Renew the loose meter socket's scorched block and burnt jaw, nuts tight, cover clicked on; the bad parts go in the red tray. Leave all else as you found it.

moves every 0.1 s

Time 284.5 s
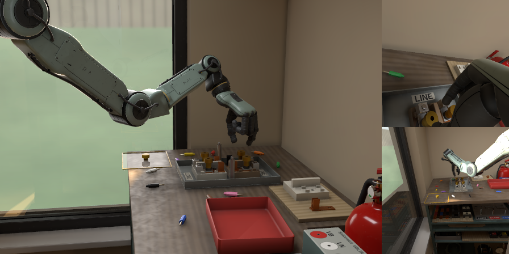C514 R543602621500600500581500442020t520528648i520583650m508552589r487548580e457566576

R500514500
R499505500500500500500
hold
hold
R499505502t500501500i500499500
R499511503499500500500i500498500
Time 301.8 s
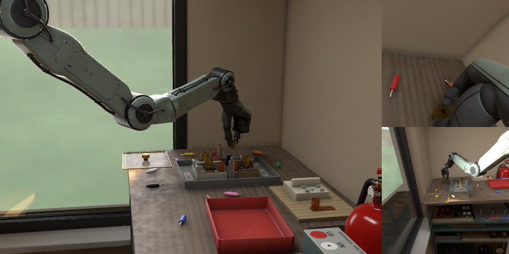C514 R538610653499600499563501578009t520536648i521576650m509553576r486551567e460567571

R496505527500528498500
R496504526500528499500
R497505526500527499500
R498505520500521499500
R498507511500512499500
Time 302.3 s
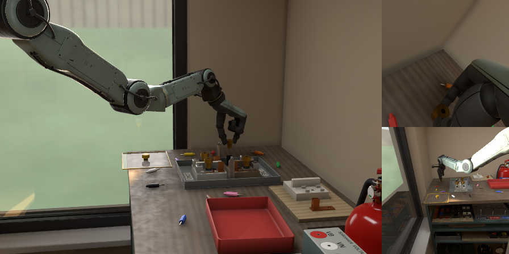C514 R537613666499600500592501539009t520536648i521576650m509553576r486551567e456558584

R499510504500505499500
R500513501
R500515500
R500515500
R500511500
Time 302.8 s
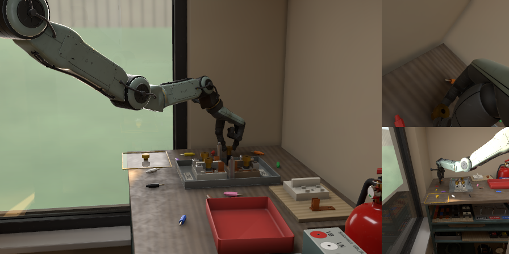C514 R537620668500600499594500535009t520536648i521576650m509553576r486551567e456556586

hold
hold
R500500499
hold
hold
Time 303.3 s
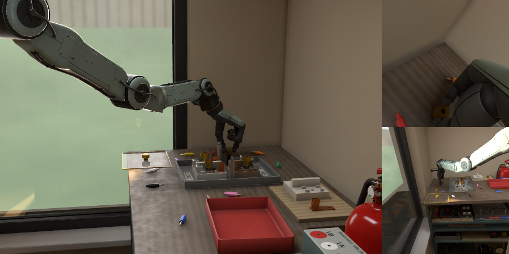C514 R537622667500600500594500535009t520536648i521576650m509553576r486551567e456556586

R500500500t501511497i502490497
Rt500504499i500497499
Rt500499500i500501500
hold
Rt500499500
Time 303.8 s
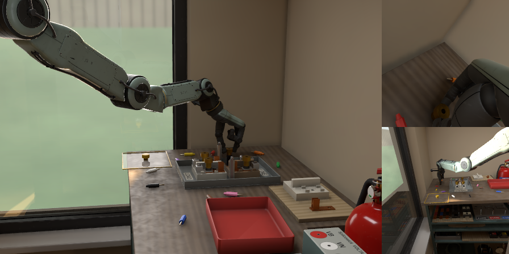C514 R537622667500600500594500535011t520535649i521577650m509554576r486551567e456556586

Rt500499500i500501500
Rt500497500i499503500
Rt500495500i499504500
Rm500500502r500499502
Rt500498500m500499507r500498506
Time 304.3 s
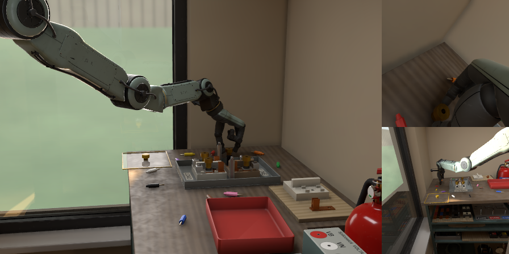C514 R537622667500600500594500535018t519530649i520581650m509553577r486551568e456556586

R500498500i500501500m500498509r501497508
R500489499m499499509r501498508
R500479497500501500500r501499506
R502479488500506500500r500500504
R503483476499511500500m500501502
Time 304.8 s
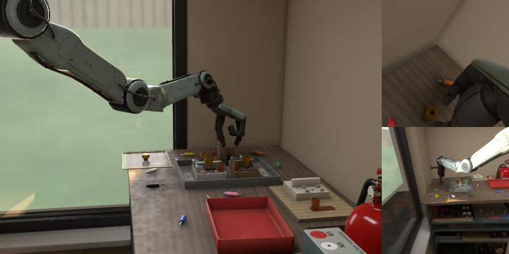C514 R537615665500600500595500532018t519530649i520583650m508552587r487548579e455558585

R505488462499517500500m500501502
R507489453500522500500
R508489446500525500500
R509488443499526500500
R509488443499526500500
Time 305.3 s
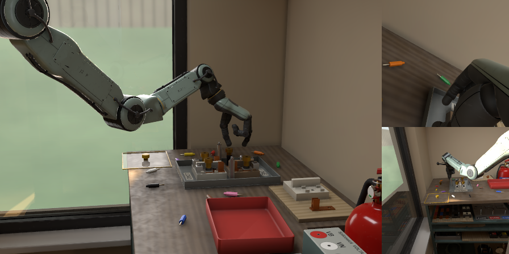C514 R541607637501600500599499487019t519530649i520583650m508553589r487548579e453569576

R509488442499527501500
R508488444499526501500
R508489447499524500500
R506491457499520500500
R505495469499515501500
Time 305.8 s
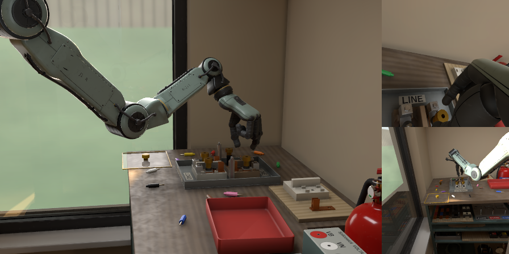C514 R544602611501600501586500449019t519530649i520583650m508553589r487548579e455573568

R503504481499509501500
R501511492499504500500
R500509497
hold
hold
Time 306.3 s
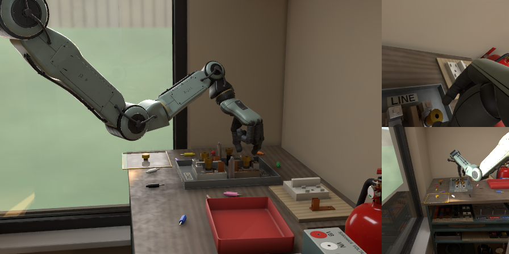C514 R545605606500600500581500442019t519530649i520583650m508553589r487548579e456574567

R500506500
R500512499499500500500
R500513499
R499510500
R490506498
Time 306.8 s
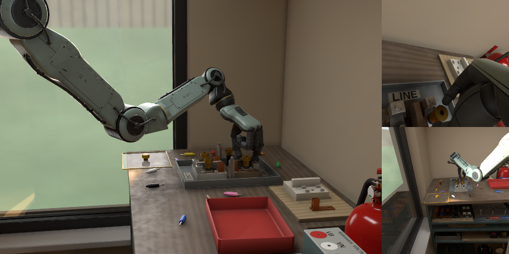C514 R545610606500600499581499442019t519530649i520583650m508553589r487548579e455575566

R484502498
R492500505
R503500515
R507500521500500501500i500496500
R507500522i501492499
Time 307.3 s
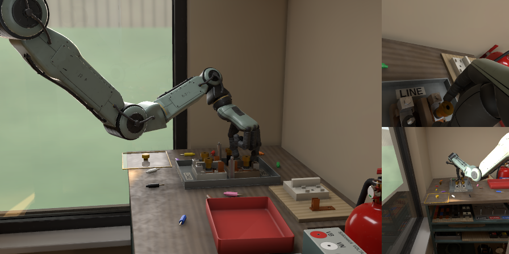C514 R544610611500600499581499441022t519530649i519589651m508553589r487548579e454574568

R511500509i501489499
R516499493i501490498
R515499484i500498499
R510500482i500502500
R501500483
